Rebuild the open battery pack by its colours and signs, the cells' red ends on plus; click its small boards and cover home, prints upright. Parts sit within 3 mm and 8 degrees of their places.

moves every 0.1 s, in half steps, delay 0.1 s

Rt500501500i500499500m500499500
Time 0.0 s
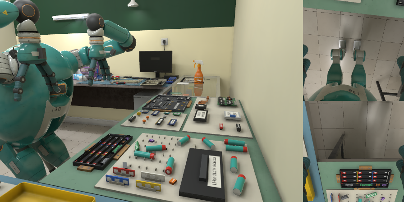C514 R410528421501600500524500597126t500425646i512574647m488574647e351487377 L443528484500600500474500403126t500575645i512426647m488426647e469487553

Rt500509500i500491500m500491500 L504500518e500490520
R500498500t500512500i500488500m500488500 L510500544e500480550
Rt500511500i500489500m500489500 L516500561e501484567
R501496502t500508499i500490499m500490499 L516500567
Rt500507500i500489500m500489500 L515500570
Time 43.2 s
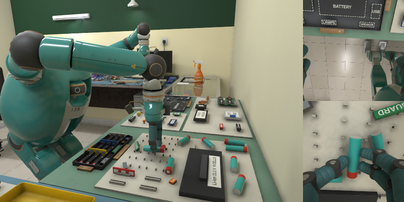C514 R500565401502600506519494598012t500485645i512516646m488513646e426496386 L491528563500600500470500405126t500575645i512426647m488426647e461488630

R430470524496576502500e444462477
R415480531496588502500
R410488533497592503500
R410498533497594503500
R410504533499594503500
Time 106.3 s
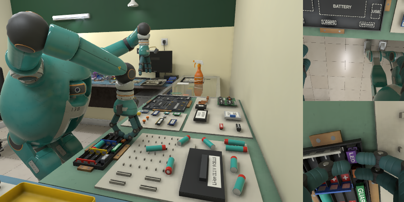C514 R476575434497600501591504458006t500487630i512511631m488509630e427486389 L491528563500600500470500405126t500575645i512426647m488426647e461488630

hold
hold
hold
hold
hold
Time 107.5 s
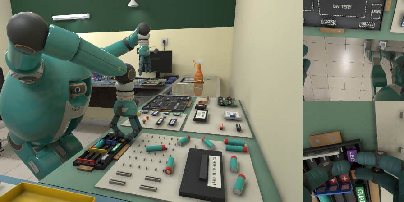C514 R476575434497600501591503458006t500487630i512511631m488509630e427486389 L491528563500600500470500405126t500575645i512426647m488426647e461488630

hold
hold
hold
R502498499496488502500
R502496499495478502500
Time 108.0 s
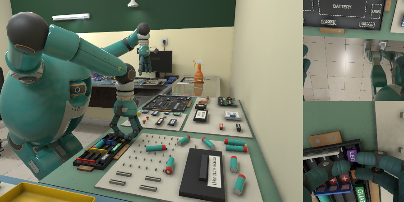C514 R476575434496600500592503461006t500487630i512511631m488509630e427486389 L491528563500600500470500405126t500575645i512426647m488426647e461488630

R502498499496484502500
hold
hold
R498500501
hold
hold
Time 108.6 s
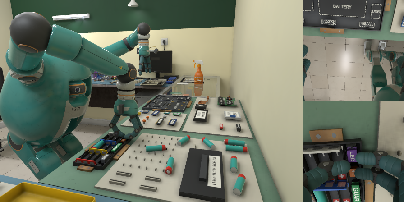C514 R476574434495600498595504468006t500487630i512511631m488509630e428486390 L491528563500600500470500405126t500575645i512426647m488426647e461488630

R500502500t500503498i500498500
hold
R500504500
hold
hold
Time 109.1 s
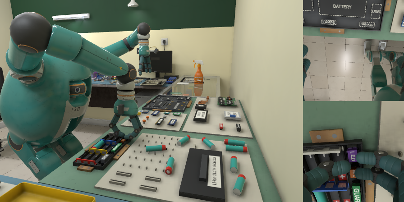C514 R476575434496600498595503468005t500488630i512512631m488509630e428486390 L491528563500600500470500405126t500575645i512426647m488426647e461488630

Rt500502499
Rt500501500i500499500
Rt500499500i500501500m500501500
Rt500498500i500502500m500503500
Rt500496500i500504500m500504500
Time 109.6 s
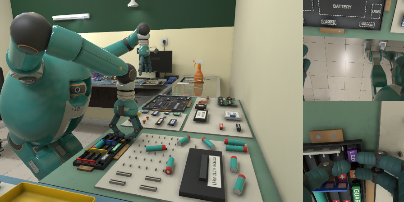C514 R476575434496600498595503468006t500487630i512512631m488509630e428486390 L491528563500600500470500405126t500575645i512426647m488426647e461488630

Rt500496500i500505500m500504500
hold
Ri500504501
R500498500
R500486500
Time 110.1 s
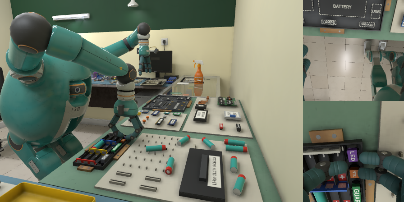C514 R476575434495600498595504468014t500483630i512516631m488513630e428486390 L491528563500600500470500405126t500575645i512426647m488426647e461488630

R500474500e495482504
R500462500i500499500m500502501
R500454500i500498499
R500462500
R500476500
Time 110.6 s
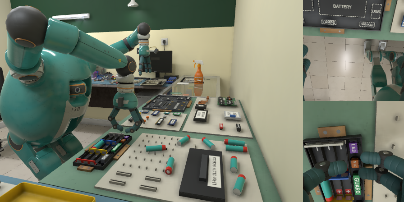C514 R476566434496600498595503468015t500483630i512517631m488514630e425481390 L491528563500600500470500405126t500575645i512426647m488426647e461488630

R500488500m500501500
hold
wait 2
Rt500498502i500502502m500502502
Rt500486512i500514511m500514512
Rt500465518i500535518m500536518
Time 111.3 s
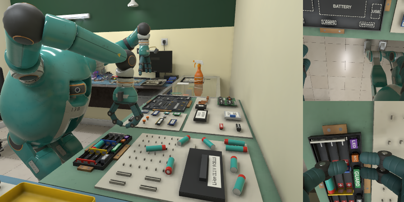C514 R476564434495600498595504468017t500482631i512517632m488516632e425481390 L491528563500600500470500405126t500575645i512426647m488426647e461488630

Rt500454514i500548514m500548514
Rt500459505i500544505m500544505
Rt500471499
Rt500485498i500514498m500514498
hold
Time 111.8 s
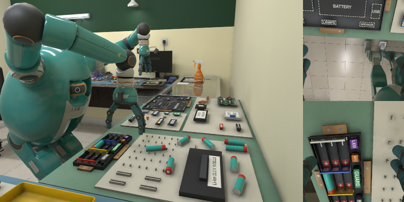C514 R476564434495600498595504468124t500429647i512570647m488570647e425481390 L491528563500600500470500405126t500575645i512426647m488426647e461488630

hold
R520498480t500508500i500491500m500491500
R545494458503500501500t500512500i500488500m500488500
R566490441503502503500m500489499
R580486428503502501500t500509499i500491499m500490499e522512510
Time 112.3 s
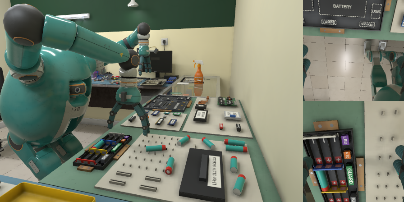C514 R482563428495600499595505468113t500434646i512564647m488564647e426483390 L491528563500600500470500405126t500575645i512426647m488426647e461488630

R588484422503502501500t500506499i500490499m500489499e532512519
R590484421503502501500t500506499i500489499m500488500e544518526
R588492422503502501500t500506500i500489500m500487500e549526531
R582500427t500507500i500487500m500487500
R562510442502500499500t500508500i500487500m500487500
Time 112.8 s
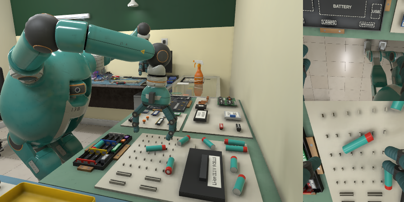C514 R506559406493600502594507466088t500444645i512550646m488548646e439489397 L491527563501600500470500405126t500575645i512426647m488426647e461487630

R541516460t500508500i500488500m500488500
R522510480t500508500i500488500m500488500
Rt500509500i500488500m500488500
Rt500509500i500488500m500488500
Rt500509500i500488500m500488500
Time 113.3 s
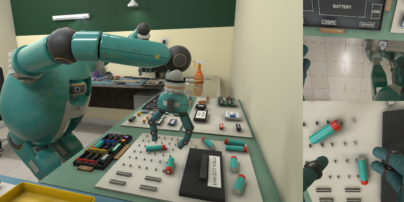C514 R513562399493600503594507466058t500456646i512532646m488531646e443494401 L491528563500600500470500405126t500575645i512426647m488426647e461487630

Rt500512500i500490500m500495500
Rt500512500i500495500m500495500
Rt500512500i500496500 B506501500
Rt500509500i500499500m500500501 B518502500
Rt500503499i500496499m500497499 B533503500
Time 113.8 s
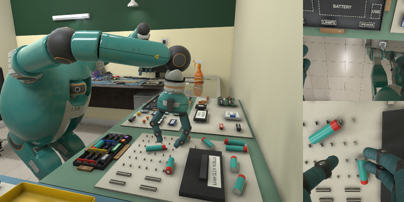C514 R514561399494600503594507466032t500472646i512521646m488521646e447494400 L492527563501600500470500405126t500575645i512426647m488426647e464487629

Rt500502500i500499500m500499500 B545504500
Rt500502500 B553505500
Rt500505499i500498499m500497499 B557506500
Rt500501500i500501500m500500501 B557506500
Rt500501500i500499500m500499500 B551505500
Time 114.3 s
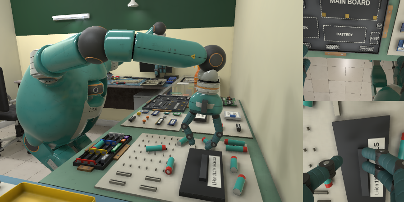C514 R541561393494600503594507466025t500477645i512519646m488519646e475494394 L519528557500600500470500405126t500575645i512426647m488426647e493487624

R500500500t500504499i500497499m500497499 B543504500
Rt500500501i500501500m500500499 B530503500
Rt500501500m500501500 B516502500
Rt500499501i500502501
hold
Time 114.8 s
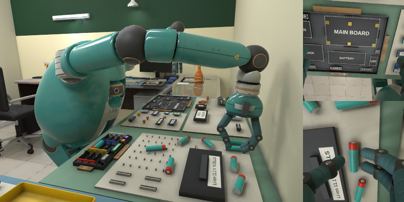C514 R560562390493600503594507466024t500478645i512520646m488519646e489494392 L537528554500600500470500405126t500575645i512426647m488426647e507487621

hold
hold
hold
hold
hold
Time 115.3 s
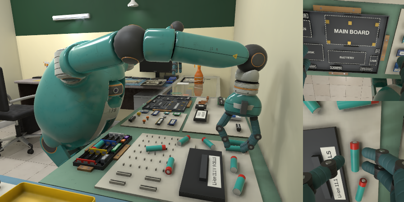C514 R559562390493600503594507466025t500478646i512520646m488520646e489494392 L536528554500600500470500405126t500575645i512426647m488426647e506487621

R499514494500502500500
R501530487500504500500
R500540489500504500500
R500540496
R498532501
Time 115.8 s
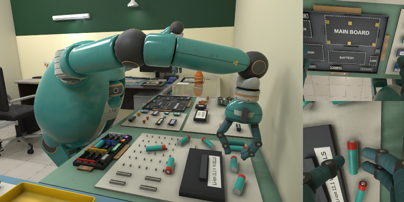C514 R559568388493600503593507464025t500478646i512520646m488520646e489498391 L536528554500600500470500405126t500575645i512426647m488426647e506487621

R498520501
R500512500
hold
R500500500
Ri500501500
Rt500505500i500497500m500497500
Ri500496500m500496500
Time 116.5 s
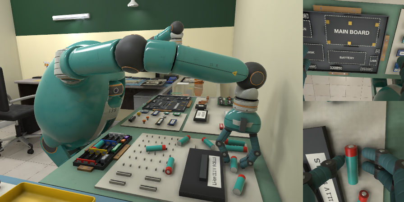C514 R558572388494600503593507464024t500478646i512520646m488520646e489500391 L536528554500600500470500405126t500575645i512426647m488426647e506487621

Rt500506500m500496500
Rt500506500i500496500m500496500
Rt500505500i500496500m500496500
Rt500501499i500499500m500499500
Rt500506497i500496498m500496498
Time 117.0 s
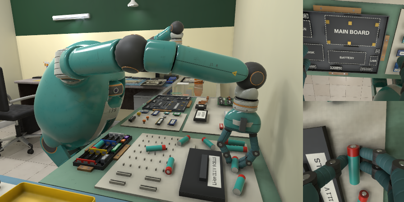C514 R558572388494600503593507464015t500484646i512516647m488516647e489500391 L536528554500600500470500405126t500575645i512426647m488426647e506487621

Rt500511495i500493497m500493497
R500498500t500514494i500490496m500490496
R500492500m500491497
R500484500m500490497
R500476500t500512495
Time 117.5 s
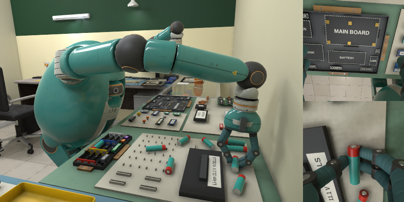C514 R558571388494600503593507464013t500486645i512516646m488516646e489499391 L536528554500600500470500405126t500575645i512426647m488426647e506487621

R497468499500496500500
R481466497501472502500
R463466495502444504500e470468476
R445470494500424504500e458462468
R433474492500412504500
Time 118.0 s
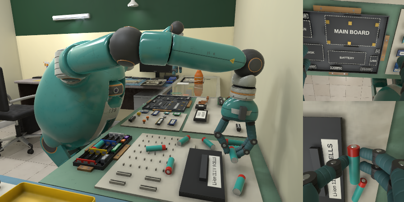C514 R553563387492600501599508492012t500486645i512516646m488515647e482492386 L536528554500600500470500405126t500575645i512426647m488426647e506487621

R425482489501408506500
R425486489500406504500
R426490491500406504500e430482461
R424492492498408505500e430484465
R423494490497408503500e424490466
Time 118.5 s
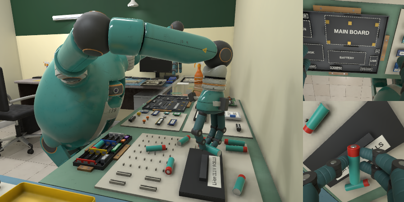C514 R532558385492599491569512572012t500486645i512516646m488515647e463487375 L536528554500600500470500405126t500575645i512426647m488426647e506487621

R423498490497406503500e418494468
R423500490497406503500e413498471
R422502491496408502500e408502475
R422502491498408501500
R423506490498408501500
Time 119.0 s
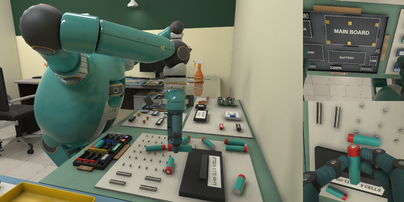C514 R511558382503599484488517598012t500486645i512516646m488515647e438487367 L536528554500600500470500405126t500575645i512426647m488426647e506487621

R423508488498406501500
R423510490497406499500
R426512491497410499500
R432516489499416498500e394518518
R448516490500432500500
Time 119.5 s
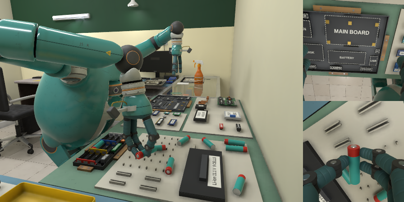C514 R490561380517598489418520554012t500486645i512516646m488515647e407490369 L536528554500600500470500405126t500575645i512426647m488426647e506488621

R467512495500454500500
R484506498500478500500
hold
hold
R500500500500500500500
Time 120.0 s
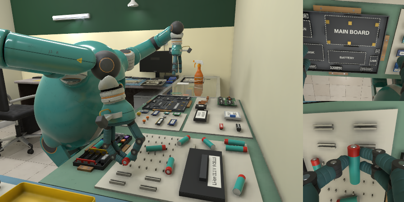C514 R484563379520598494406521528012t500486645i512516646m488515647e400492371 L536528554500600500470500405126t500575645i512426647m488426647e507488621

Rt500511496m500489496
B499500500
B491503500
B477507500
B463512500
B454515500
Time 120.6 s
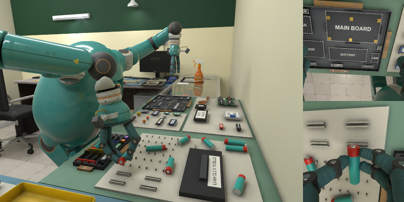C514 R477563384520598494406521528013t500486645i512516646m488515646e393492376 L529528559500600500470500405126t500575645i512426647m488426647e499488626

B451516500
B455514500
B466511500
B481506500
hold
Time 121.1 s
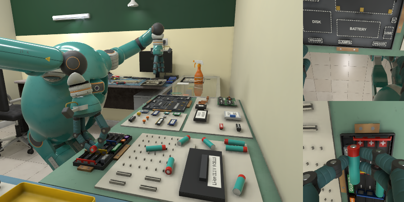C514 R458563398521598494407521528013t500486645i512516646m488515646e374492389 L509527572501600500470500405126t500575645i512426647m488426647e481488639

hold
hold
hold
hold
hold
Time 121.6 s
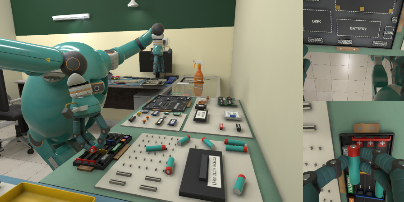C514 R459563397520598494406521528013t500486645i512516646m488515646e375492388 L510528572500600500470500405126t500575645i512426647m488426647e481488639

hold
R500504500500498500500
R498508501500496500500
R498516501
R500522500500498500500
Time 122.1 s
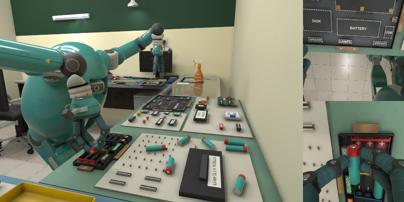C514 R458565397520598494406521527013t500486645i512516646m488515646e375491389 L510528572500600500470500405126t500575645i512426647m488426647e481488639

R500522500
R500518500
R500514500
R500508500
R500504500
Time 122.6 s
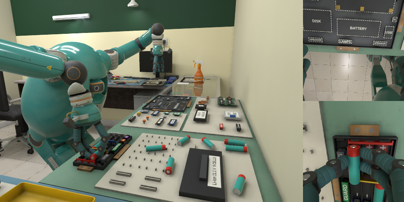C514 R459570397520598494406521526013t500486645i512516646m488515646e376491388 L511528572500600500470500405126t500575645i512426647m488426647e481488639

hold
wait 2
Rt500506498i500495499m500495498
Rt500499500i500499500m500499500
Rt500498500i500502500m500502500
Rt500497500i500503500m500503500
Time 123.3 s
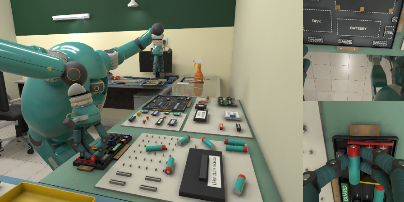C514 R459570397520598494406521526014t500484646i512516647m488516647e376491388 L511528572500600500470500405126t500575645i512426647m488426647e481488639

Rt500497500i500504500m500504500
Rt500495500m500504500
hold
hold
hold
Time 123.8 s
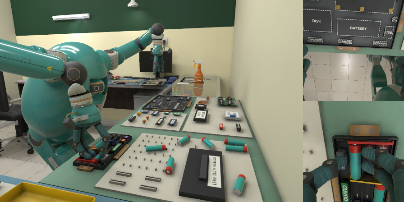C514 R459570397520598494406521526024t500479646i512520647m488520647e376491388 L511528572500600500470500405126t500575645i512426647m488426647e481488639

hold
R500494500
R500482500
R515474504501514502500
R542470512502538504500
R571470521502562505500
